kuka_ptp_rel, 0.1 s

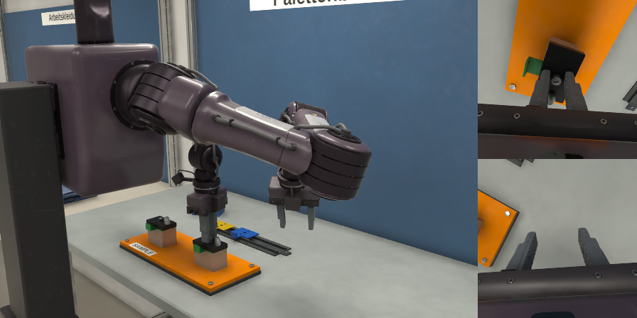R joints 54 59 -63 123 -71 -24 -78, 443 -155 169, 31 25 -92, 63 -78 0, 55. L joints 87 24 -111 116 -71 -13 109, 336 57 100, 0 -1 -100, 95 32 0, 19. Torso joints 850. Base. Camera -362 -1002 605, 59 78 -23, 79 -61 -3

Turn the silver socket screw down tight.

R: PTP_REL {A1 0.13, A2 0.00, A3 0.08, A4 0.09, A5 -0.21, A6 0.11, A7 0.18}
L: PTP_REL {A1 0.63, A2 -0.09, A3 -0.45, A4 0.16, A5 0.45, A6 0.48, A7 12.90}
SET_torso({t1 -1.1})
